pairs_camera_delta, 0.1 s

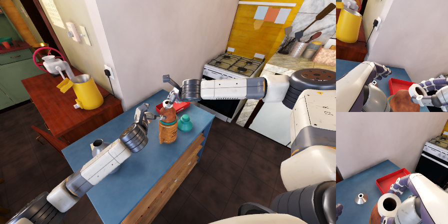R 2 -45 678, -49 56 67, 23 -67 71, 44, tips 15 17 124, 23 76 125, 5 76 125, -9 40 59, -21 40 54. L -62 -3 627, 62 -14 77, 73 47 -50, 96, tips 15 12 123, 21 -105 125, 4 -107 126, -13 -107 122, -28 -103 103. Base. Head -21 43. Camera 1470, 0 -73 -68

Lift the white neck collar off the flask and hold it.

R: position x=+0 y=-26 z=-24 grip=-15 thumb thumb_x=+3 thumb_y=+31 thumb_z=-8 index index_x=-1 index_y=-16 index_z=-3 middle middle_x=+0 middle_y=-16 middle_z=-4 ring ring_x=-1 ring_y=+1 ring_z=-2 little little_x=+0 little_y=+0 little_z=-1 | L: position x=+0 y=+0 z=+0 thumb thumb_x=+0 thumb_y=+0 thumb_z=+0 index index_x=+0 index_y=-1 index_z=+0 middle middle_x=+0 middle_y=+0 middle_z=+0 ring ring_x=+0 ring_y=+0 ring_z=-1 little little_x=-1 little_y=-1 little_z=+0 | base forward=+0 left=+0 turn_left=+0.0 | head pan=+0.1 tilt=+0.0
